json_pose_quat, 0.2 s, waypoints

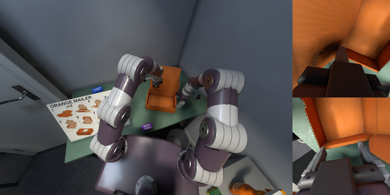R 481 -146 869, -1 21 -98, 100 -1 -1, 93. L 561 48 926, 33 1 -94, -94 -11 -33, 0. Base. Head 12 54. Camera 10 15 1520, 57 12 -81, 20 -98 0
{"right": {"position": [0.481, -0.146, 0.869], "rotation": [0.080, -0.708, -0.698, -0.073], "gripper": 0.093}, "left": {"position": [0.561, 0.048, 0.926], "rotation": [0.115, -0.735, 0.656, -0.123], "gripper": 0.000}, "base": [0.000, 0.000, 0.000], "head": [0.202, 0.949]}

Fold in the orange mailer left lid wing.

{"right": {"position": [0.479, -0.145, 0.856], "rotation": [0.076, -0.708, -0.699, -0.068], "gripper": 0.094}, "left": {"position": [0.532, 0.063, 0.926], "rotation": [0.097, -0.729, 0.662, -0.143]}}
